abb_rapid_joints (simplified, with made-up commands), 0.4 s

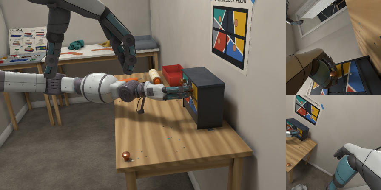R joints 148 57 -72 111 84 -97 52, 687 -249 414, 0 0 -100, 100 0 0, 119, tips 21 -14 152, 30 130 154, 6 130 155. L joints 93 49 -61 90 68 10 -73, 996 216 152, 100 1 0, -1 94 -34, 20, tips 21 -37 153, 34 -76 155, 9 -79 155. Torso joints 276. Base. Camera 749 -716 536, 7 92 -38, 99 -10 -7
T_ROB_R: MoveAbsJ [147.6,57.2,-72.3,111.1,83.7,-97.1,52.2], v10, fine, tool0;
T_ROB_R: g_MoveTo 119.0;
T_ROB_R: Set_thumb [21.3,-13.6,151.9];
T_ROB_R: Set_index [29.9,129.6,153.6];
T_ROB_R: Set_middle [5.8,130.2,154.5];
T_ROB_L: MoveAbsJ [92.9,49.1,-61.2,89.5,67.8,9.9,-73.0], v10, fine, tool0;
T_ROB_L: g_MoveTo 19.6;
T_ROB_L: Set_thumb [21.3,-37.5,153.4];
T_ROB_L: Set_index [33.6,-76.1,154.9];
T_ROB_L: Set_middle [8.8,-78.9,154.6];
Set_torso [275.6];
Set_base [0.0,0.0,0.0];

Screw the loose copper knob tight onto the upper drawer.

T_ROB_R: Set_thumb [21.2,-13.5,151.9];
T_ROB_L: MoveAbsJ [99.7,51.1,-67.6,90.8,61.2,0.4,-75.7], v80, fine, tool0;
T_ROB_L: g_MoveTo 1.3;
T_ROB_L: Set_thumb [23.5,-58.4,146.4];
T_ROB_L: Set_index [31.7,-67.1,150.8];
T_ROB_L: Set_middle [7.8,-67.9,150.2];
